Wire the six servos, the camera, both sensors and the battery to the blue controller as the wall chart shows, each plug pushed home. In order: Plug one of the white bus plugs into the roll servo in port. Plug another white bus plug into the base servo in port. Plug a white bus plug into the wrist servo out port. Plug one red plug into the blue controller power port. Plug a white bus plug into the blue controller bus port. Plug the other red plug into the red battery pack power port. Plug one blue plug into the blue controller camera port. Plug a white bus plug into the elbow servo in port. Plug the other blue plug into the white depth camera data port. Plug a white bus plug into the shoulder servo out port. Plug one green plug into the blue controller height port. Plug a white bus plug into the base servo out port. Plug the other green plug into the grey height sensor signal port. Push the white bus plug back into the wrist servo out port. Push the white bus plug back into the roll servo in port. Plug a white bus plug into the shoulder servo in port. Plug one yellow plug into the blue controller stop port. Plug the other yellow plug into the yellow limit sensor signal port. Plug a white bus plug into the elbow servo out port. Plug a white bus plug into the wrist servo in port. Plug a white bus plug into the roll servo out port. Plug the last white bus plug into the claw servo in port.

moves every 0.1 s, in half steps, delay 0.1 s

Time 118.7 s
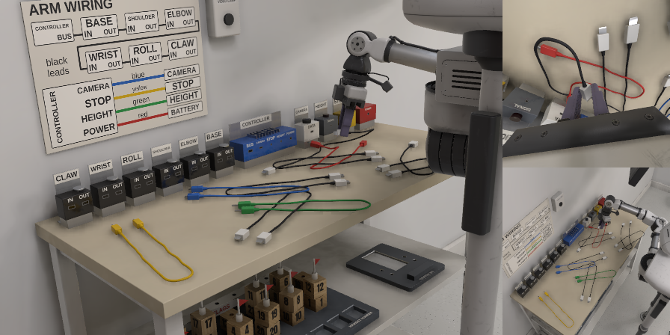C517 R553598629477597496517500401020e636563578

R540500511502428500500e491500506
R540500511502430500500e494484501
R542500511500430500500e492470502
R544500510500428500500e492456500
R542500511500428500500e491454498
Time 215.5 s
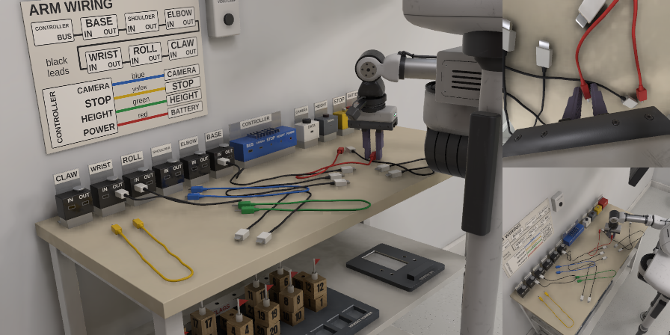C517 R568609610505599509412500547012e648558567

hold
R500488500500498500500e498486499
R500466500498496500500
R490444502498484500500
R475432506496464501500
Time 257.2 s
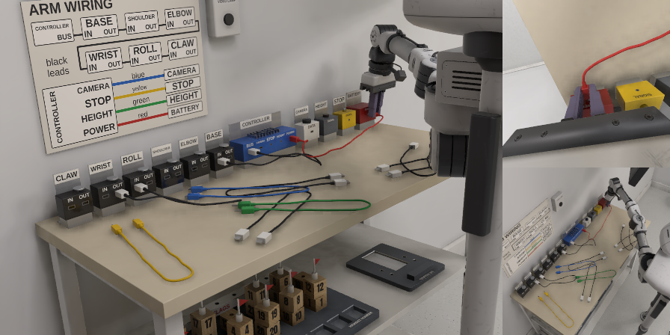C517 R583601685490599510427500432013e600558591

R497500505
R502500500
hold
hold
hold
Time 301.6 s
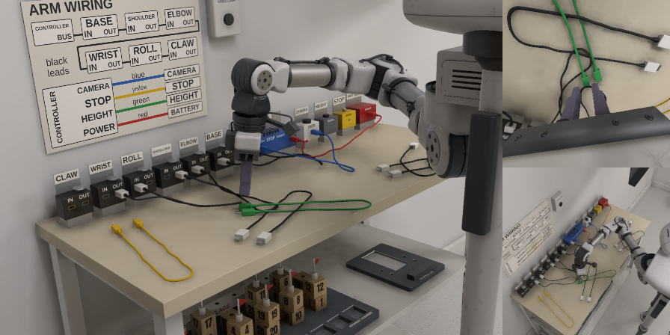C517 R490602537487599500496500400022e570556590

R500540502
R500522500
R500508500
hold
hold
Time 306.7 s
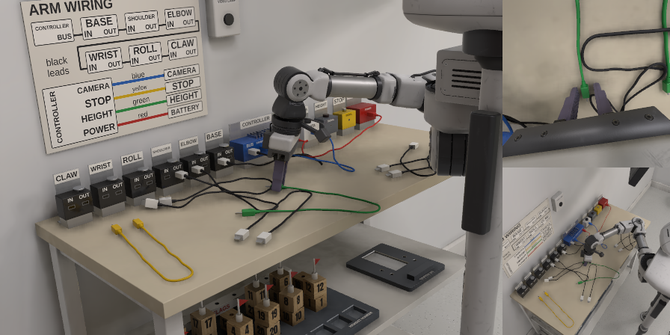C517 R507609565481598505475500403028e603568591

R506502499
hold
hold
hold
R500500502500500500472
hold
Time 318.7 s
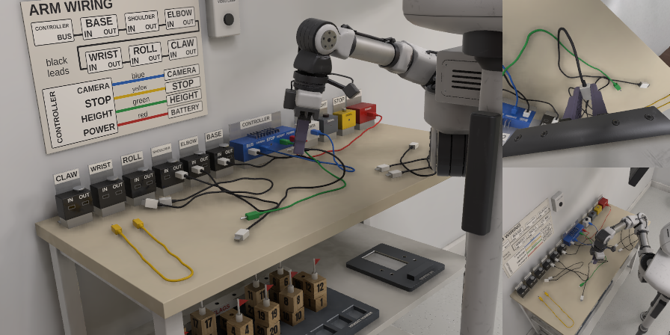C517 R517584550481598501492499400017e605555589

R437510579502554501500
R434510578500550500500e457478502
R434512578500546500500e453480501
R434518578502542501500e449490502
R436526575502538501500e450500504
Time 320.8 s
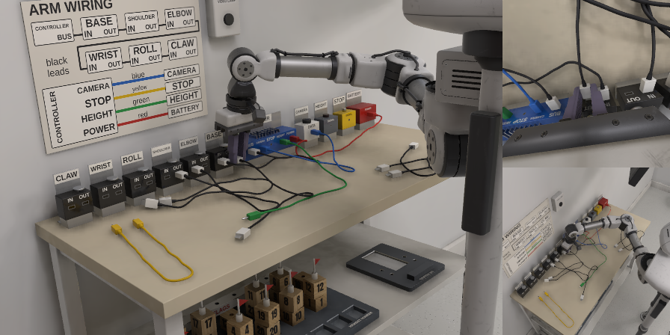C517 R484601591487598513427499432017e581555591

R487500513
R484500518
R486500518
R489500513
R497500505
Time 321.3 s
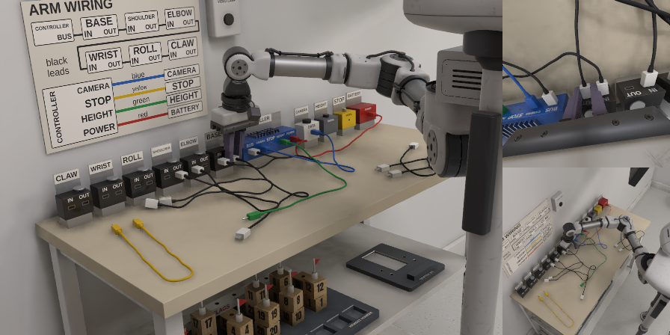C517 R482601593488599512427499432017e578555591

R500500500
R502500500
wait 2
R502500500500500500510
R502500500500500500504
R503486497
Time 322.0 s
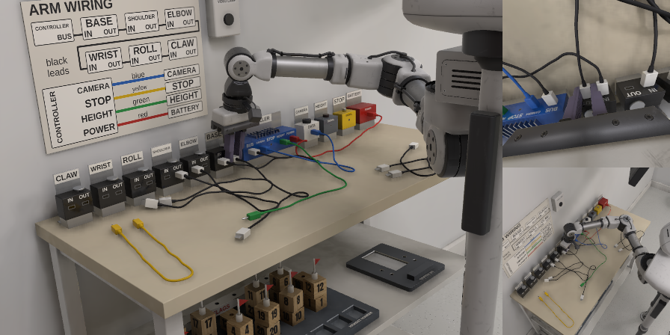C517 R482601593486598513427499431017e579556591

R507462494e503474495
R510442481500498500500
R510444465500490500500
R511462442500478500500
R514482421500464500500e512494499
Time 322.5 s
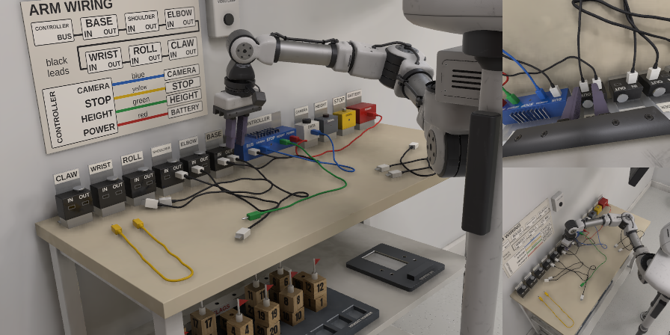C517 R484590587486598512431499428021e581550590

R515498410500450500500e511504502
R514508406500442500500e505514503
R512512406500438500500e499520504
R512512406500434498500e493524506
R512512406500432498500e487524505
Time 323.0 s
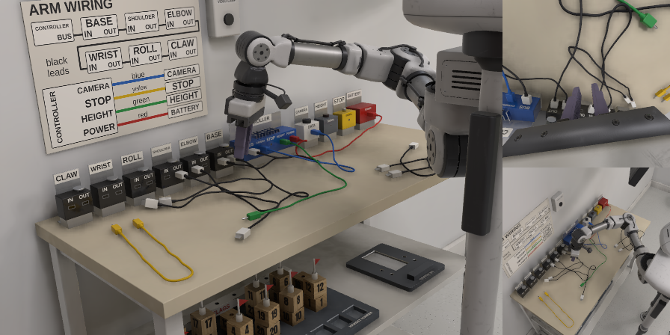C517 R488590563481598505475500403021e583552590

R514512406500432500500e484522504
R514512406498436500500e476522502
R512512406498440500500e467520500
R512518413498448500500e465518498
R512526421500456500500
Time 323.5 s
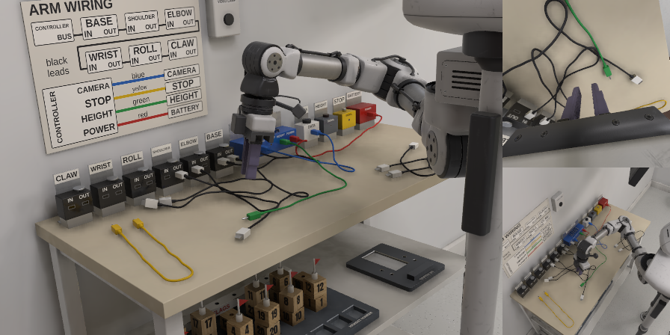C517 R492593537481598493535500406021e576558591

R508532440500468500500
R504534466500484500500
R503526487498494500500
R501512496
hold
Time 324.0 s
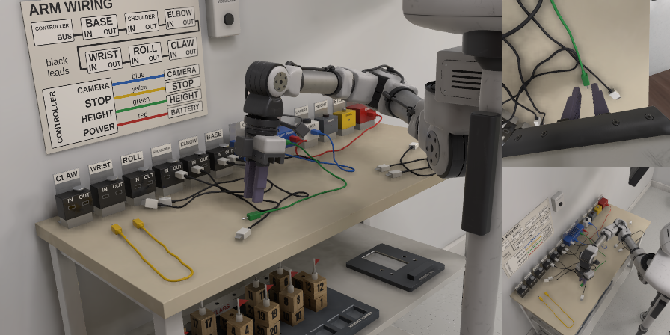C517 R494601526483598489553500415021e570563591

R500500500
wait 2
R500520500504502493500
R500538500507504488500
R500538500506502490500
R502528501
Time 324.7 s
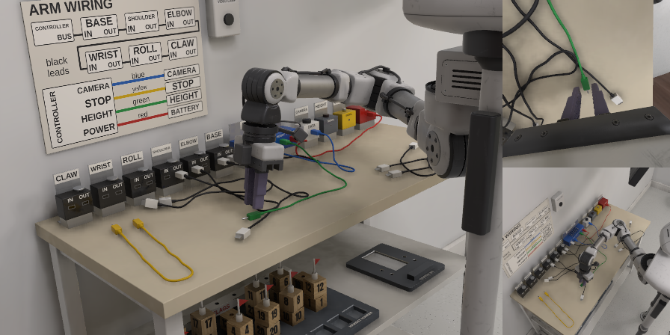C517 R494605526487599492552500415021e568563590

R502516501
Re502496500
hold
hold
R500500500500500500479
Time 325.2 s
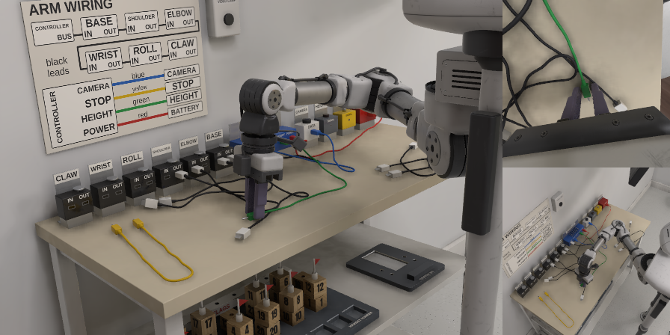C517 R494609526489599493552500415021e567564590

hold
hold
hold
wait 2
R500496500
R500472500500502500500
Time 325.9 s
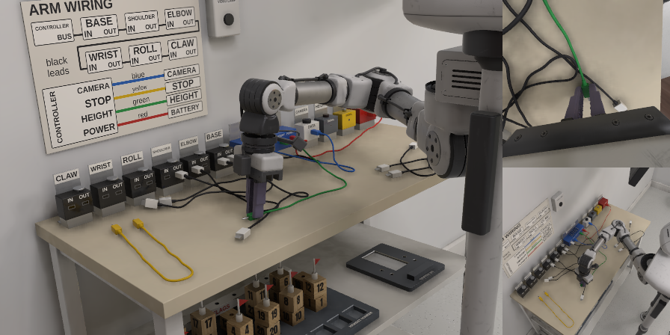C517 R494609526489599493552500415013e567564590

R502444500500504500500
R506420509500510500500
R513412521500516500500e522452497
R526428547500518498500e550462502
R538454573500520498500
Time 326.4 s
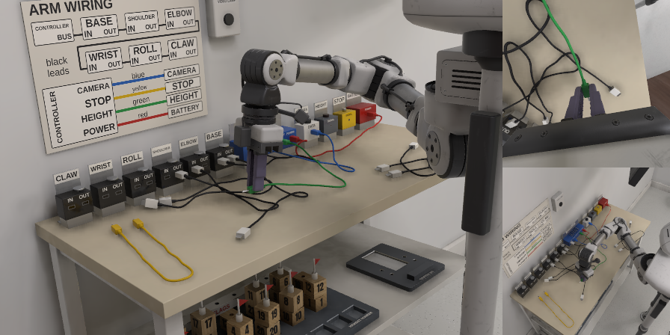C517 R496593528488599494545500411013e569556590

R544474588500524500500
R545484592500526500500e589502503
R545488592501526498500e597474493
R547490594501528498500e591470486
R547490592501530498500e579488487
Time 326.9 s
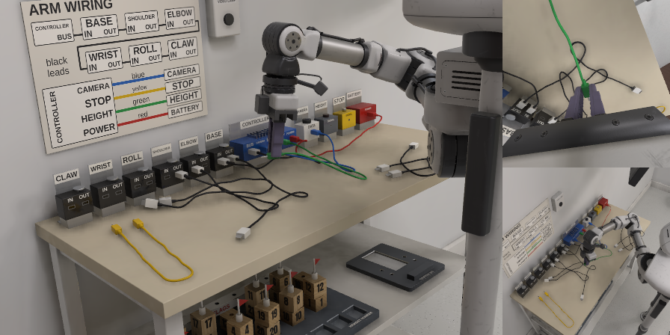C517 R507585551488599496524500403013e593553590

R545490592500530500500e569502487
R545488592500532500500e564498484
R547488594501532498500e564470474
R547492592501532498500e559470473
R549496591502532500500e551492480
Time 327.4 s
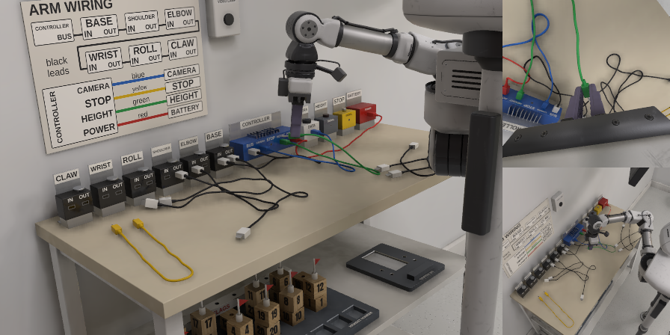C517 R519582577489599500495499400013e613549586

R549502591500532500500e541502484
R550504589500532500500e536504485
R552508588502532500500e532504486
R553510590501532498500e526506490
R552510588500530498500e517508494
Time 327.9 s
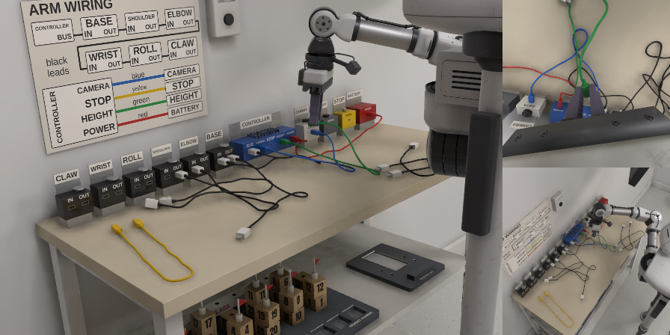C517 R533583602489599503465500406013e624549581

R552512588500528500500e515506494
R552510588502528500500e511504495
R553510590502526500500e504504499
R550510589502524500500e499506502
R552512588501522498500e495504503
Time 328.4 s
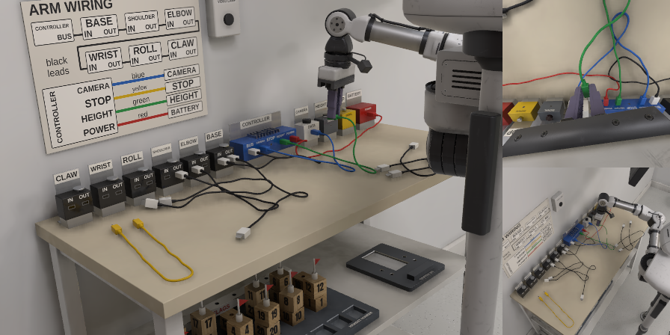C517 R547586627491599505441499419013e628551580

R550522587501520498500e491508506
R542534580500518500500e486516512
R520552557502514500500e488522511
R498562533502508500500
R485544522
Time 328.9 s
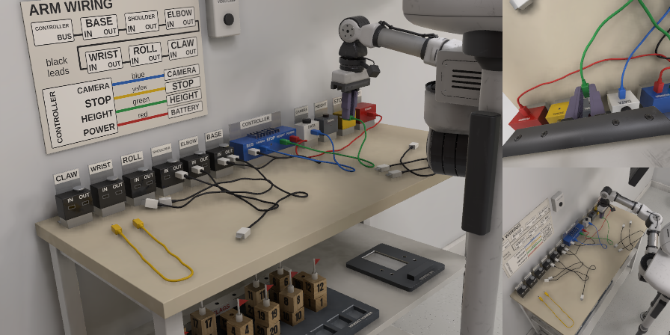C517 R558594648493600507428499431013e626555582

R481518517
R488504509
hold
hold
hold
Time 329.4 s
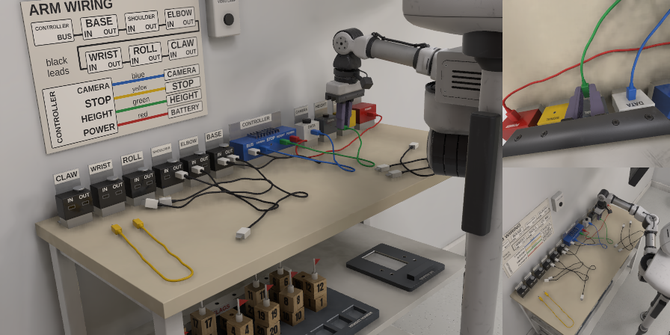C517 R555600652493600507427500432013e622558584

hold
R494500508506500501500
R487500513513500501500
R486500512510500500500
R492500508
R491500513
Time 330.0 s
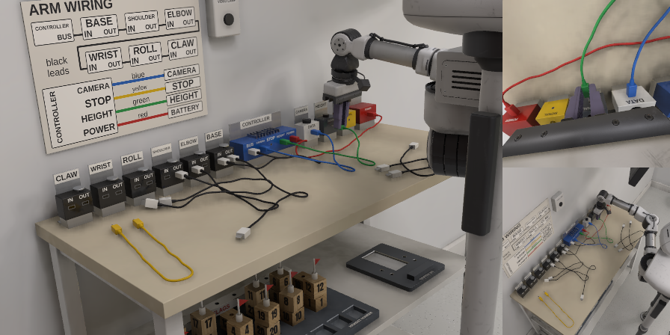C517 R553600654493599513427504432013e622558584

R489500515
R485500516
R485500516
R487500515
R490500511
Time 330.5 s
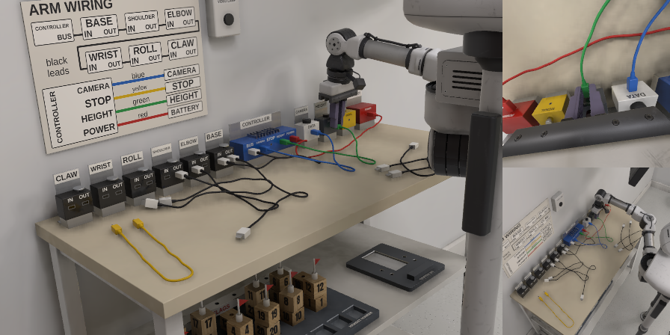C517 R551600656494599512427504432013e617558586

R497500505
R500500500
R501500498
hold
hold
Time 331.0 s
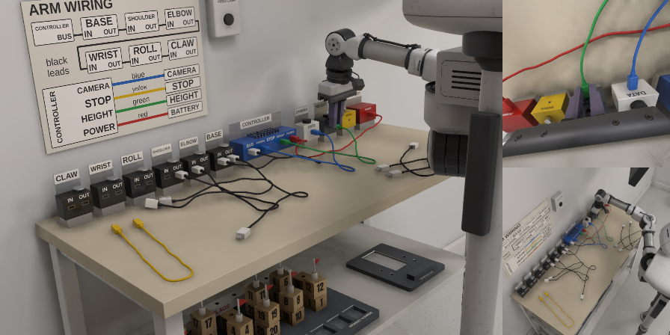C517 R551600657493599514427504432013e618558586

R500500498500498500513
hold
hold
hold
R502496500e501490498
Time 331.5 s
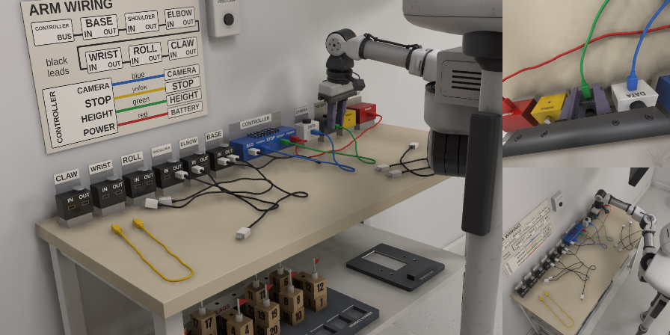C517 R551600657493599514427505432026e618558586

R503474497
R502450491
R488442476
R474448459500498500500
R451468444500494500500e497478497
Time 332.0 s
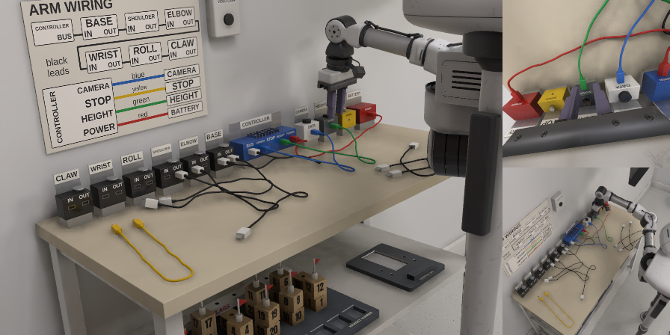C517 R549590653493599514427504431026e618553585

R432490432500490502500e494486499
R423502428499488502500e486494503
R423506428498488500500e479500507
R422506426498488500500e475498508
R422506426500488502500
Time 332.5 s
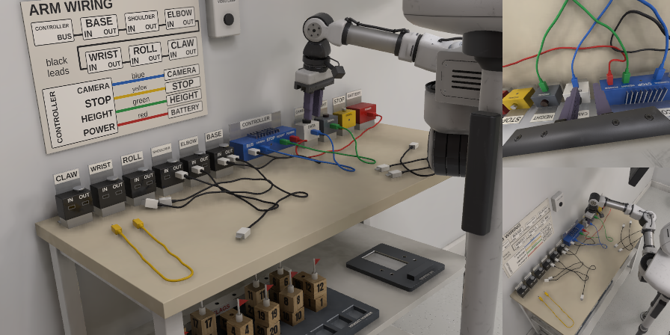C517 R531588634491599513434504425026e615550585

R423506428500486502500
R423506430499486502500e460502512
R423506428499486502500e455498511
R423506428499484502500e451496510
R423506428499482502500e447498509
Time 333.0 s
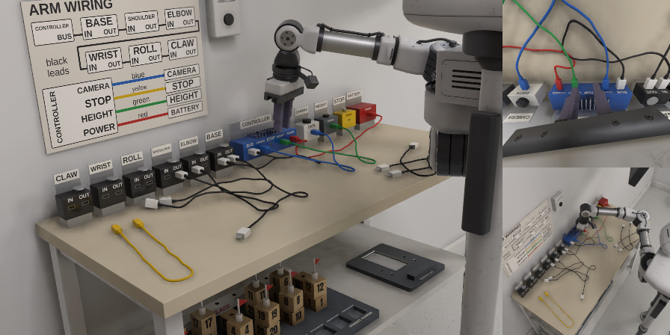C517 R510589613488599512445503417026e605550588

R425506428500484502500e442498508
R423506428500484502500e440498506
R423506428499484502500e435500505
R423506428498484500500e433500502
R423506428499484502500e430500498
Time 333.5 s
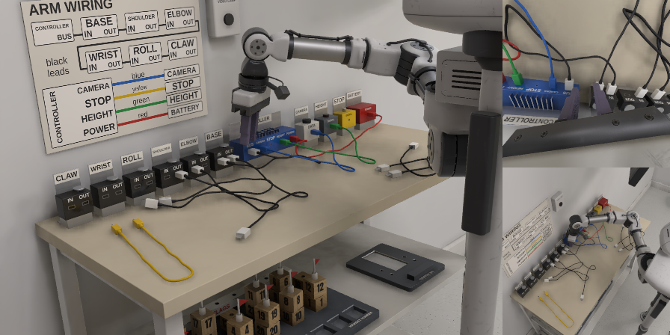C517 R489591593485598509458502409026e589549590

R423506428500484502500e427500495
R423504430500484502500e424500492
R423504428499484502500e423500488
R423506428499486502500e422502484
R425506428500488502500e421502480
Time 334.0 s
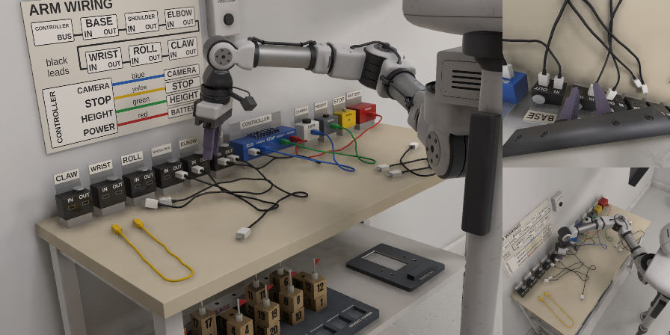C517 R468593573483598506473501404026e568549588

R423506428500488502500e420502474
R423506428499488502500e421502470
R425508430499488502500e424504467
R431516434500490502500e428508466
R439526443500492502500e437514468
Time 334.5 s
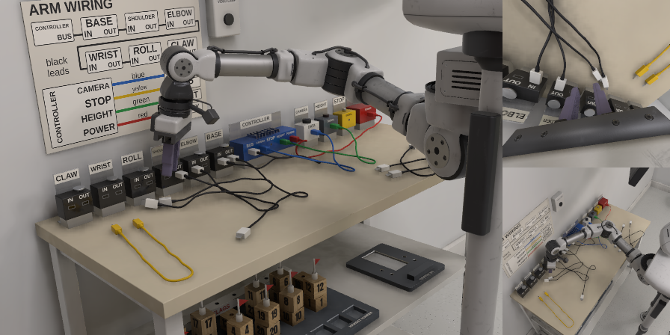C517 R448595553481598503483500401026e546550580

R461532464e462514480
R482530484
R495518495
hold
hold
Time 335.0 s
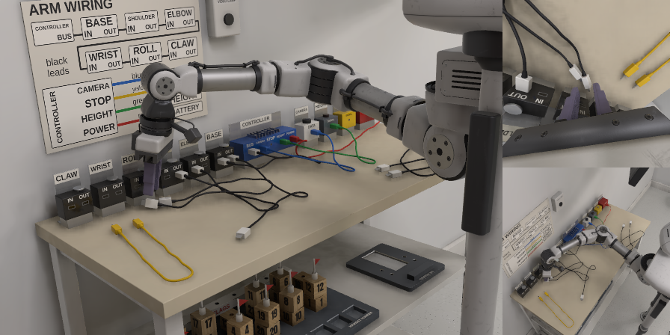C517 R440601546480598503486500401026e537553575

hold
hold
R492514500500490510500
R484526500503484520500
R487530499502488516500
R495524497
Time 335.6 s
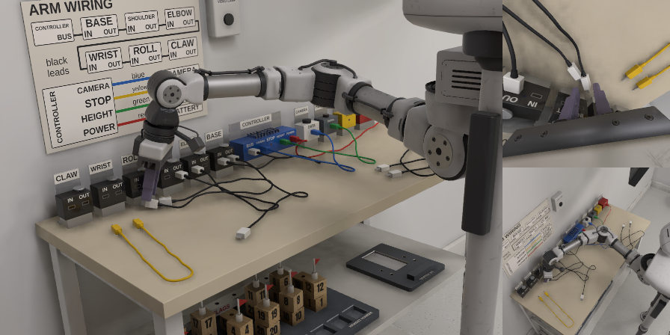C517 R438605546471596502493500400026e539556577

R498514499
hold
R500500500
hold
hold
R500500500500500500474
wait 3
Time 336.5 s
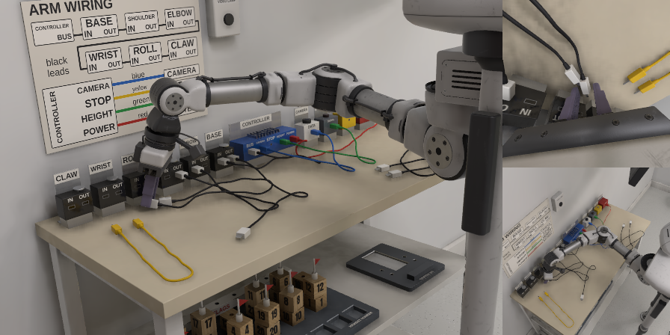C517 R438607546470595502494500400026e539558578

hold
hold
R502498500
R506482490
R511466477498500500500
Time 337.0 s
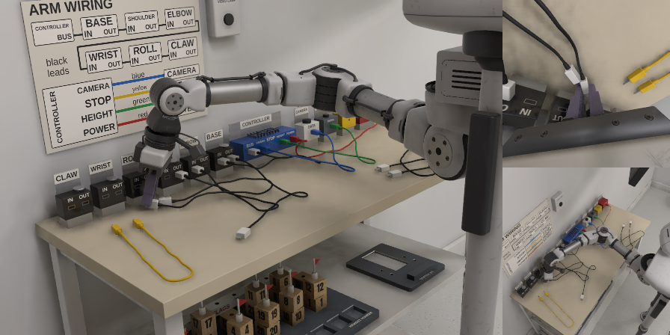C517 R438607546470595502494500400011e540558578

R520470462489504498500e506484501
R527484457481510496500
R526492461470514495500
R521496468462518495500
R520500473458520498500
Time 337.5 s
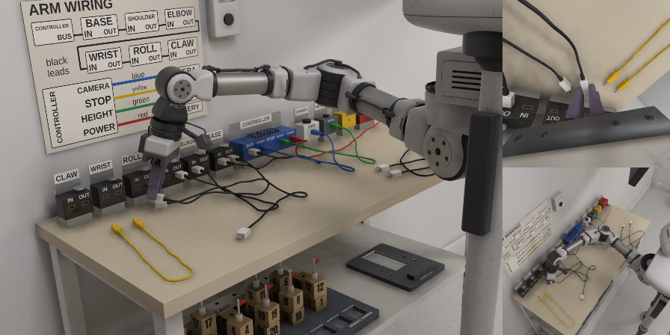C517 R443601537472595491487487402011e542557579

R518502473459520500500
R516502473459520502500
R516506473460522504500e540552521
R518514473460524506500e550560521
R521520474463522507500e549564517
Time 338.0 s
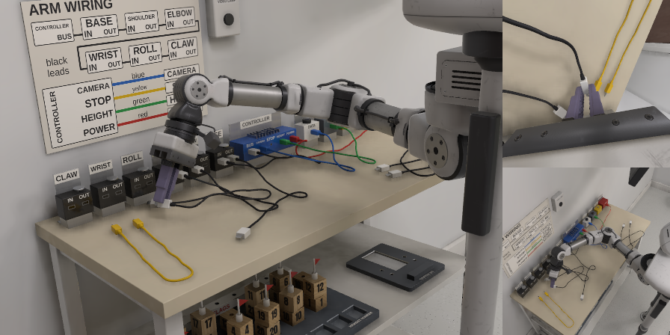C517 R448602530467586461469451418011e550570585

R516524480472514505500
R511526487484508504500
R504516493494504501500
hold
hold
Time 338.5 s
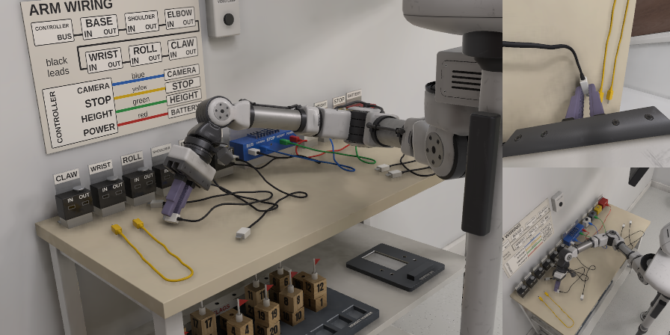C517 R452607525458575448462434435011e559583587

hold
R500502500500500500510
R500502500500500500508
hold
R500500502
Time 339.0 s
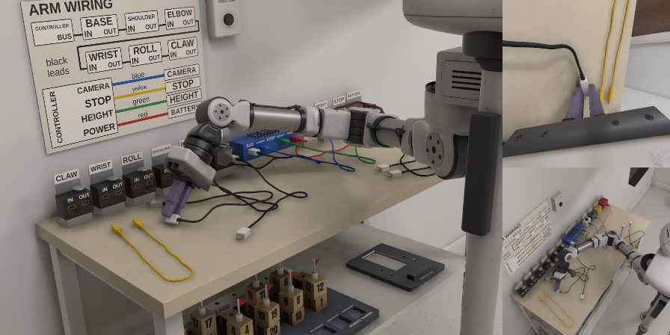C517 R452607525458575448462434435015e559583587

R503498505
R506492509502500500500
R509484512508500498500
R511478512519498491500
R510482506534498486500
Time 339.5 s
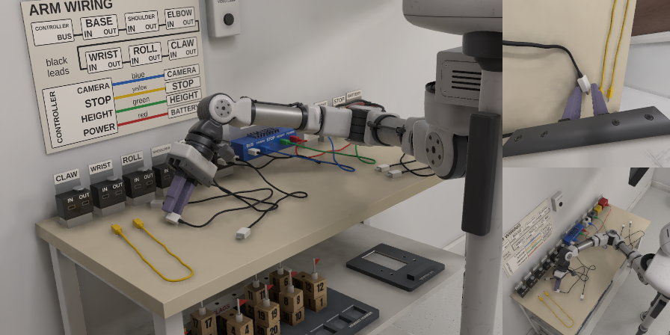C517 R453605526459576450462436434019e560581588

R506486499547498480500e455396484
R505490495553498479500e439390469
R502490493553498479500e434400458
R502492491553498479500e432410449
R503492489549500482500e437420443
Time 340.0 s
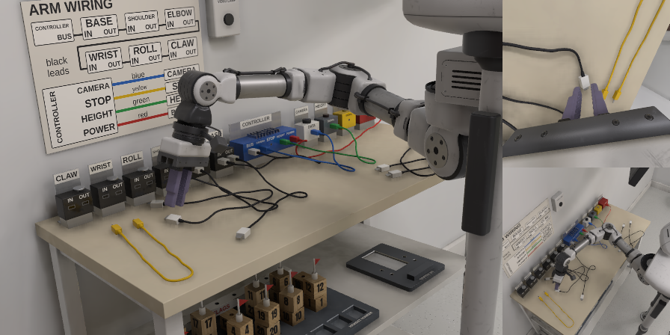C517 R455602526474595486456475414019e547556582

R502494491530500489500
hold
hold
R500500500500500500500
R500500500
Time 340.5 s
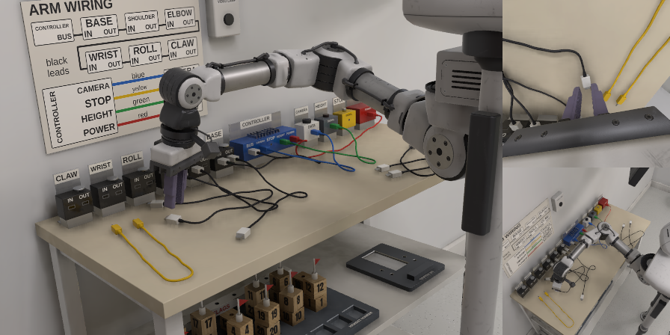C517 R455601525483598509455500411019e538545574

hold
hold
R498510500500502502512
R498518500501506504500
R498522500503508503500
R498522500503508503500
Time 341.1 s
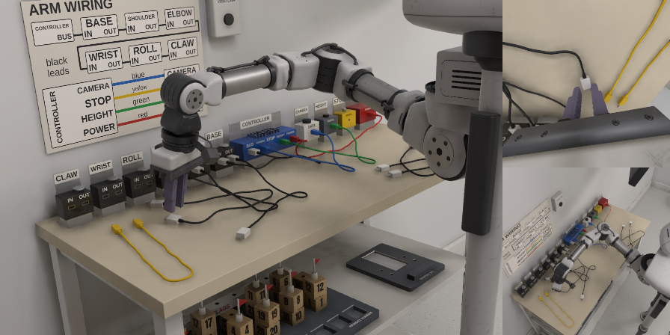C517 R455603525481598510452500412023e538546574

R498522500501506504500
R500522500500504502500
R500522502
R500520500
R500512500
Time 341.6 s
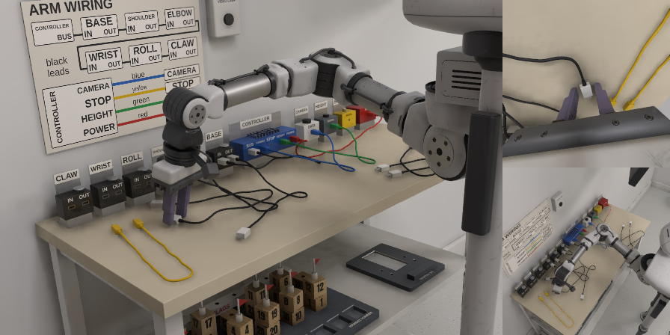C517 R455609525480597512449500414031e538549575

hold
hold
R500502500500500500469
hold
hold
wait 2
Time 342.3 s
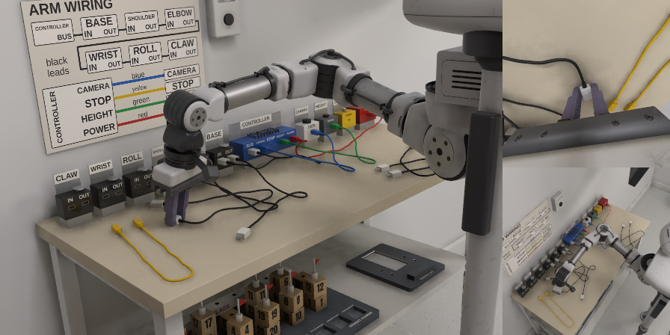C517 R455610525480597512449500414019e537549575

hold
R500490500
R498466500500502500500e503478495
R487444505500510500500e497466486
R466434514500520500500
R444448522500528500500
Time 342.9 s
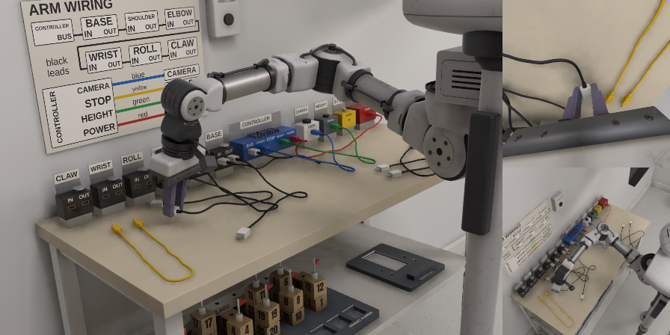C517 R454603526480597512446500416019e537545573

R425474529500530500500
R421504531502526500500e449508459
R433524531502518500500e457516467
R451526528500508502500e473518482
R467518526
